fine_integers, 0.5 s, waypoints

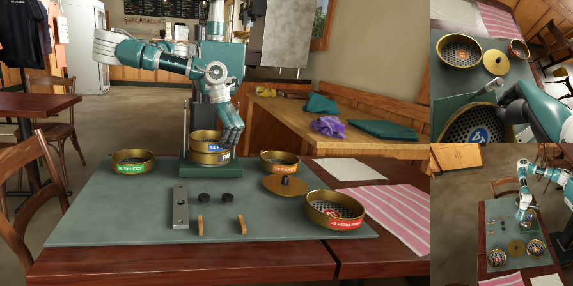R 434 -54 123, -22 -15 -96, 78 57 -26, 0, tips 15 41 124, 21 53 126, 2 52 125, -13 47 120, -27 49 109. Base. Camera 1225 -332 412, -90 27 -33, 27 96 6
43436,-5401,12282,-13556,-26709,3531,0,1480,4124,12393,2068,5309,12620,241,5156,12468,-1265,4671,12039,-2718,4899,10903,0,0,0

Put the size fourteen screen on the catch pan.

43458,-5337,11827,-13599,-26771,3503,15,1489,4008,12398,2095,5410,12624,260,5238,12459,-1265,4870,12039,-2718,5099,10903,-28,26,4
